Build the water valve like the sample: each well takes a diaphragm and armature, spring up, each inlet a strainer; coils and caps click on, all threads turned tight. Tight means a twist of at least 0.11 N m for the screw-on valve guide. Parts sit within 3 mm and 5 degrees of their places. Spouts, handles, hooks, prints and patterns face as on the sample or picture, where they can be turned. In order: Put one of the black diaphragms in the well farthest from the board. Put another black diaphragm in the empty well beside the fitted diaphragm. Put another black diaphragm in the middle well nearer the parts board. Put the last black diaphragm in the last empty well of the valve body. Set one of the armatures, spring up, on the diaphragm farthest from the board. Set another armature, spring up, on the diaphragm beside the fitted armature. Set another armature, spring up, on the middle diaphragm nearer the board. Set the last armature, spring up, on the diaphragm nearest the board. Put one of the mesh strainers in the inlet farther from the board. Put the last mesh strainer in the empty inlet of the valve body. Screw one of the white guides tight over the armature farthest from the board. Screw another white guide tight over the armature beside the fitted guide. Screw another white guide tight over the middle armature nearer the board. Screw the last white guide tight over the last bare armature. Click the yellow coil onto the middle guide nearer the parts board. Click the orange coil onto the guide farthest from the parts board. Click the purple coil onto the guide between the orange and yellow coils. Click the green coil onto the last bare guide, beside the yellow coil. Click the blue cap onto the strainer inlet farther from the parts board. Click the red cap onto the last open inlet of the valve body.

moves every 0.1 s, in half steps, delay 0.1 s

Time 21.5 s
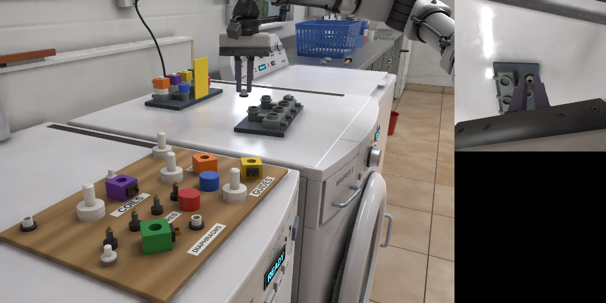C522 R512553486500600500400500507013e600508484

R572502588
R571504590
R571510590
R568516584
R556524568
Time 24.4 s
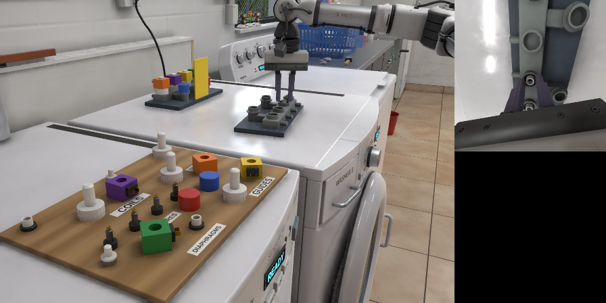C522 R538567518500600500400500507021e622518485

R491462473
R483464447501500501507
R474472420
R469480403
R465486396
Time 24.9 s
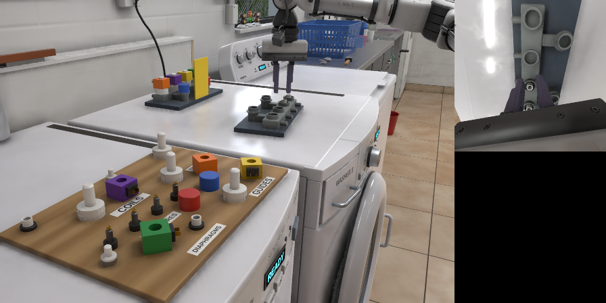C522 R535559508500600501400500507021e622514484

R465492393497500500500
R464498391
R464500391e466480499
R465500393
R465500393
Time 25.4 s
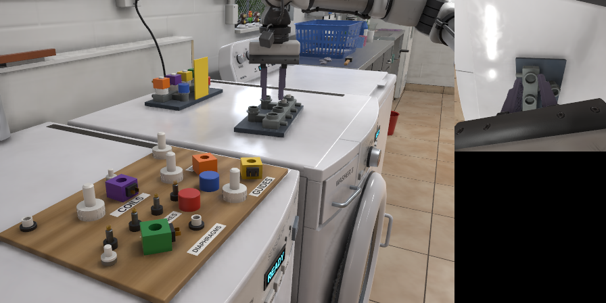C522 R526557480500600500400500507028e616510484

R465500393
R465500393
R465500393
R465500393
R465500393
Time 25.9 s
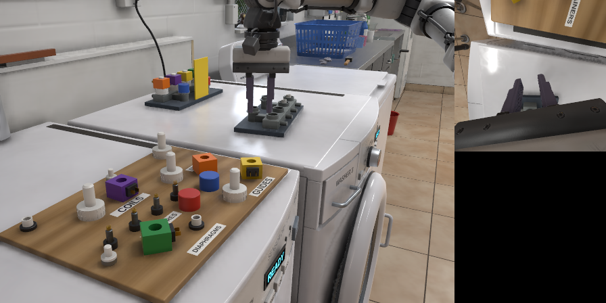C522 R517557452500600500400500507028e602505483

R465500393
R465500393500500500500e413498480
R465500393e406514479
R464500394e406508470
R464500394e411494461
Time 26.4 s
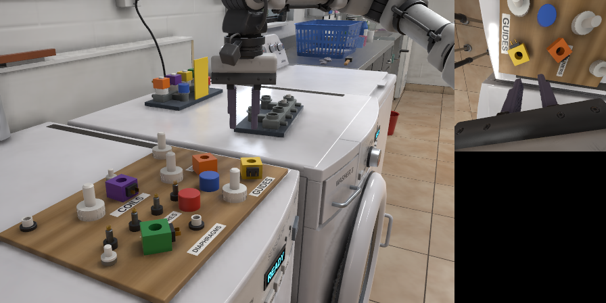C522 R508557424500600500400500507028e581503478

R465500393
R465500393
R465500393e405518446
R465502393e407526442
R465506396e416514434
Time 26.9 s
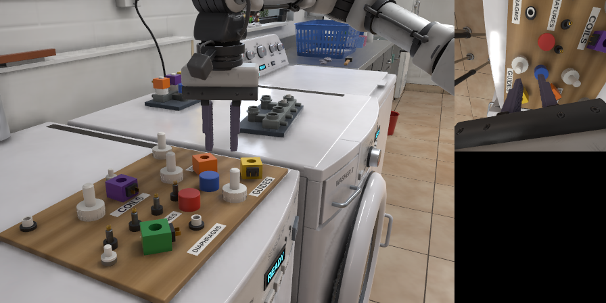C522 R499557397500600500400500507028e557503466

R467508404e430500431
R475510421
R482514443
R490520469
R496522487
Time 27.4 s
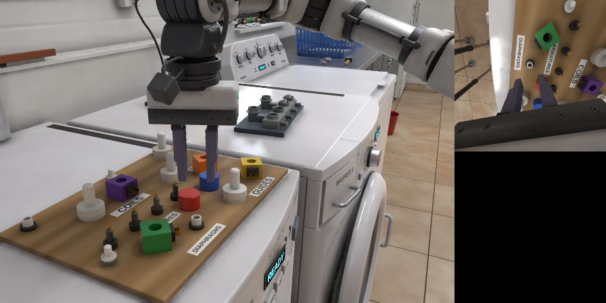C522 R492559374500600500400500507028e540505451

R500516500
hold
hold
hold
R500512500
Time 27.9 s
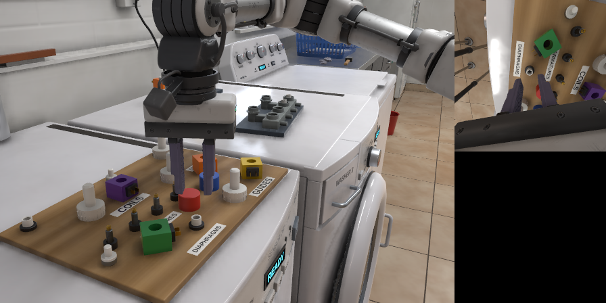C522 R492562373500600500400500507028e539506450

R501526501
R504540502
R501546501
R501540501
R500528500500500500481
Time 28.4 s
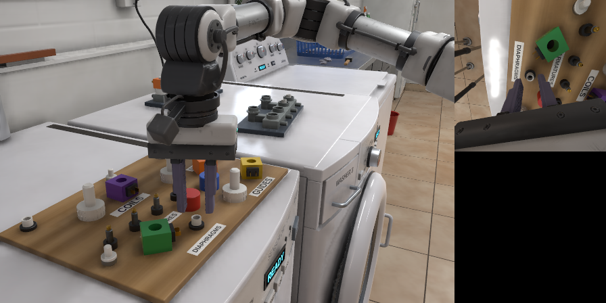C522 R492571373500600500400500507028e538509451

R500514500
R500506500
hold
hold
hold
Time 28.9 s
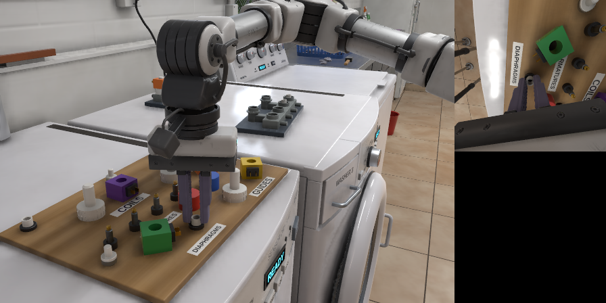C522 R492574373500600500400500507013e538511451

hold
R500500500500500500496
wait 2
R500484500
R501466504
R505448514
R509440530
R516440549
R522448570
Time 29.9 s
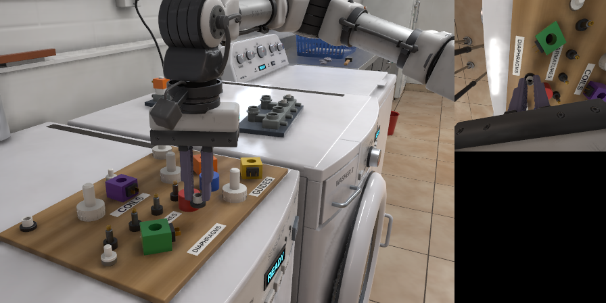C522 R493564376500600500400500507013e541507453

R529462589
R532474601
R535486607
R535494607
R535498607
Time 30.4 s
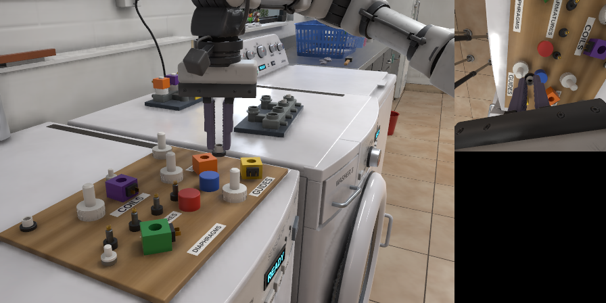C522 R500555399500600500400500507013e559504468

R534500609
R535500610
R535500610
R536500609
R535500607
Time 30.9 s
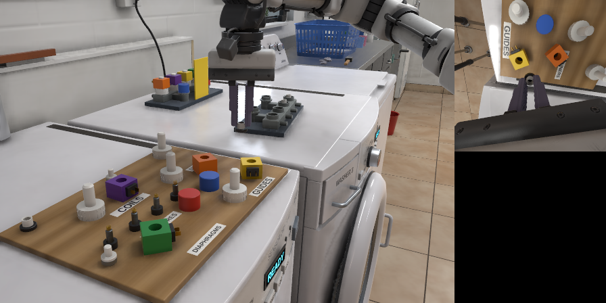C522 R509555427500600500400500507013e582509481

R534500609
R535500610
R535502610e579492505
R536500609e574486499
R534498609e562494499
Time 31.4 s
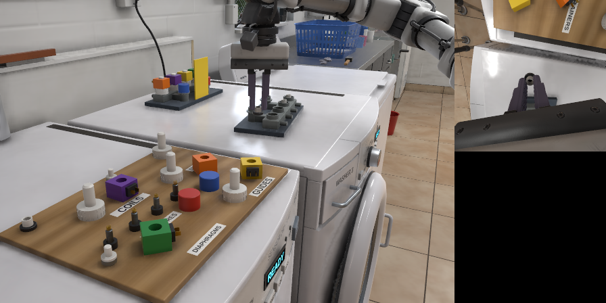C522 R518555455500600500400500507013e602512485

R534500609
R535504610
R536506609
R534506606
R532510601
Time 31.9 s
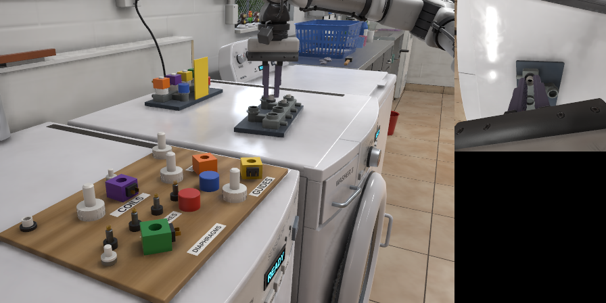C522 R527555484500600500400500507013e616514485

R526518583
R519524561
R509528533
R504528513
R500518500
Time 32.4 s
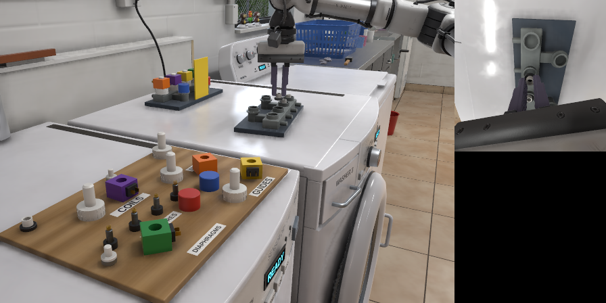C522 R533560503500600500400500507013e621518485

hold
hold
hold
R500502500
R501508499
R501512499
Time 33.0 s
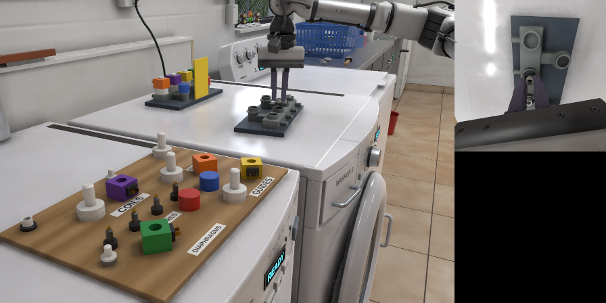C522 R533563503500600500400500507013e621519486

R500512500
R500512500
R500512500
R500512500
R500510500500500500510
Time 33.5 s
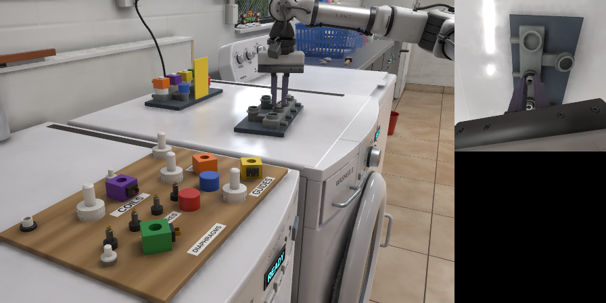C522 R533566503500600500400500507013e621520486

R500506500500500500508
hold
hold
hold
hold
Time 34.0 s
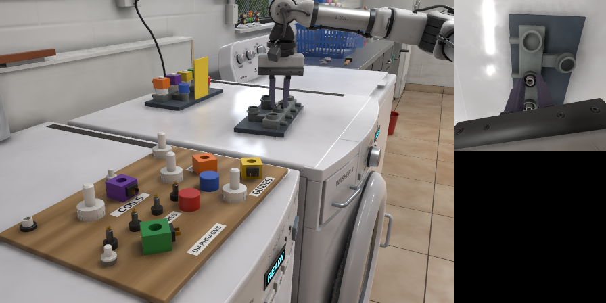C522 R533567503500600500400500507021e622521486

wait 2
R499484499500504500500
R495470494500508500500
R482460475499518501500
R466462455499526501507
R448470433499530499500
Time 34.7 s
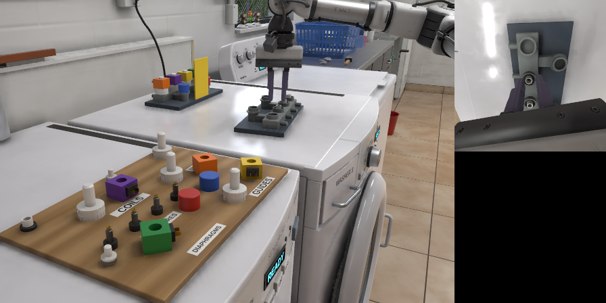C522 R531561499499600500401499516021e620518486

R437480419499532499500
R432488410499532501500
R432494410499532501500
R432496410499532501500
R431500409500534500500
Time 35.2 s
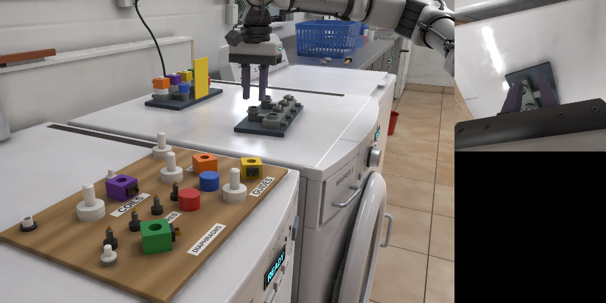C522 R515557478499600499410500543028e606512485

R431500409499534501500
R431500409499532501500
R430500412499532501500
R430500412499532501500
R432500410499532501500
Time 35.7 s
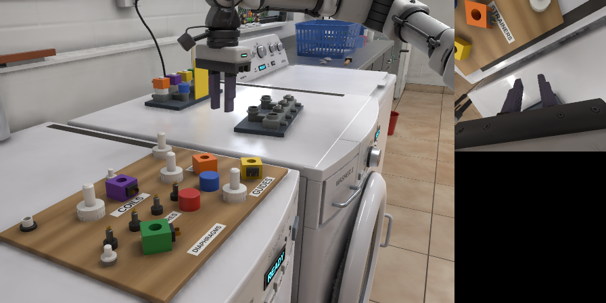C522 R497557454498600498426500567028e586508482

R432500410499532501500
R431500409500532503500
R430500412500532503500
R430500412500532503500
R430500412500534503500
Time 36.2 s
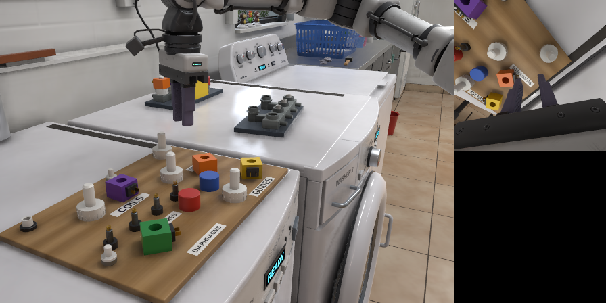C522 R479557431497600498448500586028e565505472

R429500410501532501500
R429500410501532501500
R432500410500532503500
R432500410500532503500
R430498412500532503500
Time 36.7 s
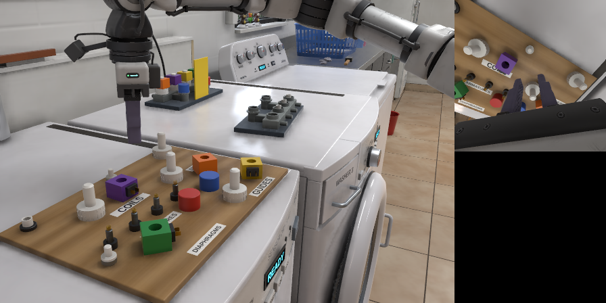C522 R463557410496600499473500596028e544503455

R429500410500532503500
R430502412500532503500
R432502410500532503500
R433504415500532503500
R437506419500532503500
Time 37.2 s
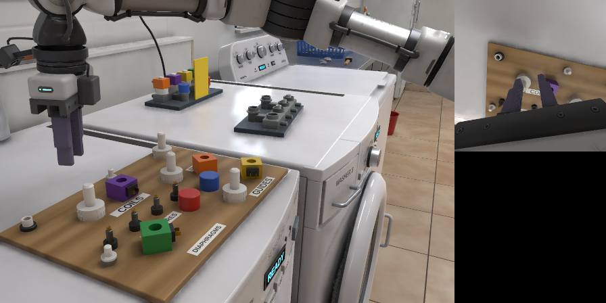C522 R443557384495600500504500600028e527506430

R447510435500532503500
R460514452501530504500
R480520475500526503500
R492524491501518501500
R497516503501510501500
